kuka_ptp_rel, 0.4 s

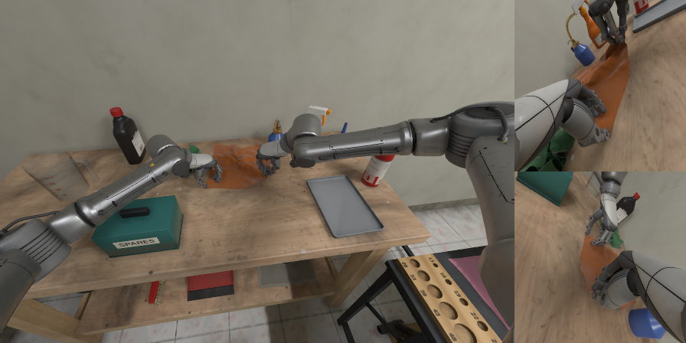R joints 77 57 -89 107 64 -35 16, 685 -131 227, 15 -9 -98, 50 87 0, 0, tips 18 45 133, 25 58 135, 7 58 134, -11 47 60. L joints 51 37 -50 93 60 -58 2, 714 87 176, 3 -3 -100, -61 79 -4, 32, tips 15 -27 134, 26 -74 136, 7 -75 135, -11 -43 71. Torso joints 749. Base. Head -8 42. Camera 139 -12 734, 73 -10 -67, -14 -99 0

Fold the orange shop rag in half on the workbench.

L: GRIP(5.4)
L: SET_thumb({thumb_x 1.2, thumb_y -17.7, thumb_z -4.3})
L: SET_index({index_x -1.1, index_y 10.3, index_z -2.1})
L: SET_middle({middle_x 0.0, middle_y 8.2, middle_z -2.1})
L: SET_ring({ring_x 0.0, ring_y 0.0, ring_z -3.1})
